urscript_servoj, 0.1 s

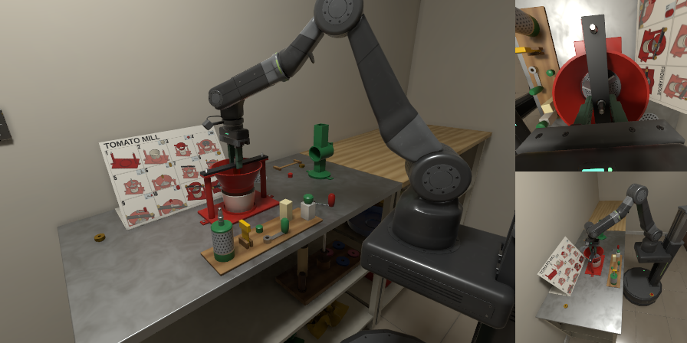R joints -23 41 72 0 67 -58, 599 161 174, 0 0 -100, 99 -16 0, 30. Torso joints 483. Base. Camera -53 730 475, 65 -67 -36, -73 -68 -4
servoj([-0.4045, 0.7113, 1.2499, 0.0026, 1.1776, -1.0056])
rq_move(187)
set_torso([0.483])
set_base([0.000, 0.000, 0.0000])

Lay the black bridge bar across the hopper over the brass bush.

rq_move(138)
